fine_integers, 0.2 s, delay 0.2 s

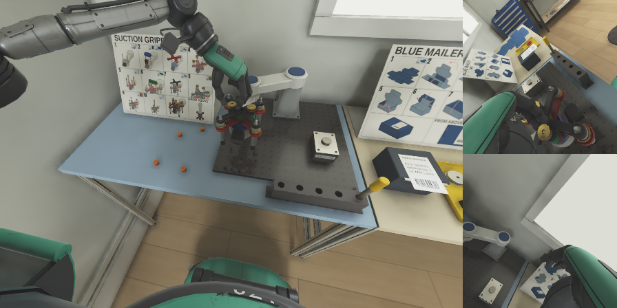R 478 -212 498, 0 0 -100, 100 0 0, 96, tips 15 -12 123, 21 106 124, 4 106 125, -13 107 122, -28 104 102. L 528 100 193, 1 1 -100, 6 100 1, 25, tips 16 -27 124, 24 -68 125, 6 -67 125, -10 -43 56, -22 -42 51. Base. Head 11 45. Camera 139 16 481, 59 14 -80, 19 -98 -3
47770,-21236,49805,22175,22189,-33,9600,1494,-1203,12306,2112,10564,12424,395,10632,12533,-1255,10668,12163,-2815,10436,10223,52819,10040,19282,910,31347,165,2527,1600,-2708,12395,2416,-6773,12524,643,-6696,12547,-1044,-4292,5600,-2196,-4168,5077,0,0,0,1939,7837

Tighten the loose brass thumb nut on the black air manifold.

47792,-21293,49773,22176,22184,-37,9600,1492,-1200,12307,2113,10562,12425,393,10631,12533,-1256,10666,12164,-2815,10434,10224,52731,9990,19353,-11055,29330,1,2620,1611,-2698,12409,2408,-6747,12519,641,-6754,12545,-994,-4142,5750,-2125,-4118,5273,-5,0,2,1938,7835
